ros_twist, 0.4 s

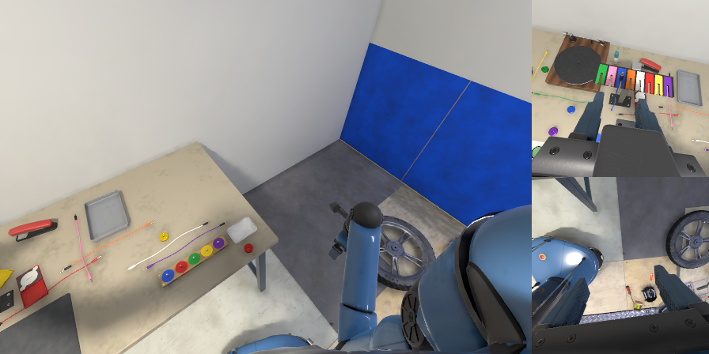R 353 -359 180, 9 -3 -100, 44 -90 7, 94. L 388 837 439, 69 27 -67, 36 -93 0, 47. Base. Camera 104 -21 923, 62 -18 -76, -27 -96 0

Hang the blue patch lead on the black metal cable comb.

right_twist: {linear: {x: 0.000, y: 0.000, z: 0.000}, angular: {x: 0.00, y: 0.00, z: 0.00}}
right_gripper: {position: 0.094}
left_twist: {linear: {x: -0.011, y: -0.006, z: 0.013}, angular: {x: 0.00, y: 0.00, z: 0.00}}
left_gripper: {position: 0.047}
cmd_vel: {linear: {x: 0.000, y: 0.000}, angular: {z: 0.000}}
